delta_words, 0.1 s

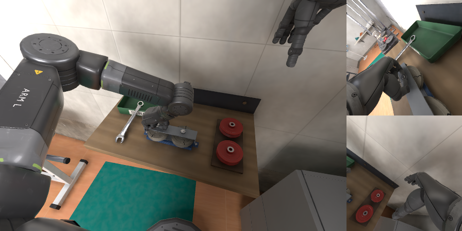R 247 151 341, 0 100 0, 24 0 97, 96, tips 15 -12 123, 21 106 124, 4 106 125, -13 107 122, -28 104 102. L -74 473 373, 0 100 0, 92 0 -39, 4, tips 17 -33 106, 18 -60 107, 6 -45 63, -10 -43 56, -22 -41 51. Base. Head 14 46. Camera 1411, -2 73 68, 100 2 0

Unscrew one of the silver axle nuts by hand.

R left 1 up 3 tipaway 0 L up 2 near 1 ccw 10 close 4t500496498i501507497m500500500r500500500l500500500 B500500500
